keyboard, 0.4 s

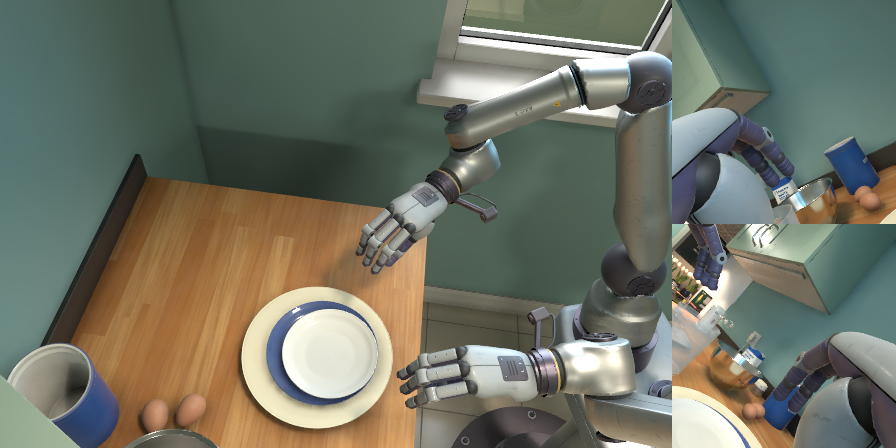R 109 823 544, -52 75 -41, -52 -66 -54, 49, tips 16 19 137, 26 85 138, 6 84 138, -15 85 134. L 149 785 312, -75 66 -3, 65 74 16, 51, tips 17 -18 137, 26 -86 138, 5 -85 138, -15 -84 134. Camera 982, 3 80 60, 100 -3 0

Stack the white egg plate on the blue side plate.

R> d7 r23 w6 e1 j3 z52 thumb 0 -20 0 index 1 19 0 middle 0 24 0 ring -2 21 0 L> z50 thumb 0 18 1 index 2 -20 0 middle 0 -23 0 ring -2 -22 -1
